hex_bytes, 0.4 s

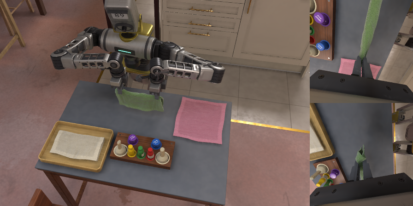R -208 1127 1008, 0 100 0, 22 0 97, 10. L -21 1125 963, 0 100 0, 23 0 97, 5. Base. Camera 1300, -2 77 63, 100 3 0

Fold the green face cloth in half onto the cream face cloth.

8067FD7D4800800800EE280B7FC7DA800800800F63800800800
